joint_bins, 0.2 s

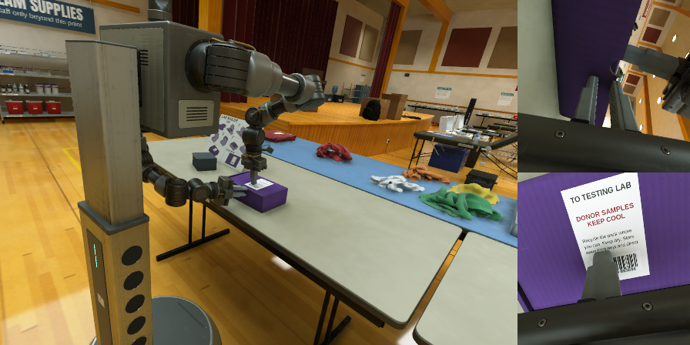R joints 86 8 -121 107 -62 -22 12, 441 -88 889, 16 0 -99, -7 -100 -1, 0. L joints -1 -3 -83 83 66 -8 -87, 363 -97 866, 94 -28 -18, 17 -5 98, 16. Torso joints 846. Base. Camera -419 -755 1319, 75 57 -33, 63 -77 11

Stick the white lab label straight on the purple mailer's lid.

130 131 129 137 126 126 133 93 128 128 128 128 128 128 128 37 128 128 128 128
